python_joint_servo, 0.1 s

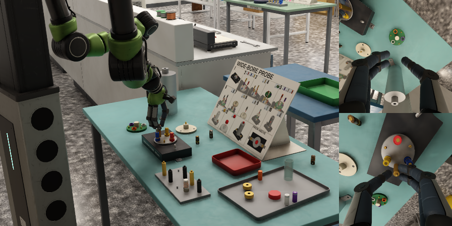R joints -49 8 69 -28 -44 -135, 424 110 852, 0 -1 -100, -95 -31 0, 14, tips 0 -16 145, 12 14 146, -12 15 146. L joints 5 5 95 -41 -104 -89, 477 327 988, 0 0 -100, -26 97 0, 25, tips 0 22 146, 12 -20 147, -12 -20 147. Torso joints 816. Base. Camera -548 -1254 1511, 56 75 -34, 79 -61 -5
right.servo_j([-0.847, 0.139, 1.199, -0.493, -0.774, -2.355])
right.gripper.move(0.014)
right.move_thumb(0.000, -0.016, 0.145)
right.move_index(0.012, 0.014, 0.146)
right.move_middle(-0.012, 0.015, 0.146)
left.servo_j([0.090, 0.090, 1.662, -0.712, -1.820, -1.556])
left.gripper.move(0.025)
left.move_thumb(0.000, 0.022, 0.146)
left.move_index(0.012, -0.020, 0.147)
left.move_middle(-0.012, -0.020, 0.147)
torso.move(0.816)
base.move(0.000, 0.000, 0.000)

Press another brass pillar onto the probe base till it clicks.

right.servo_j([-0.846, 0.104, 1.311, -0.459, -0.842, -2.405])
right.gripper.move(0.018)
right.move_thumb(0.000, -0.019, 0.146)
right.move_index(0.012, 0.017, 0.146)
right.move_middle(-0.012, 0.018, 0.147)
left.move_index(0.012, -0.021, 0.147)
left.move_middle(-0.012, -0.021, 0.147)
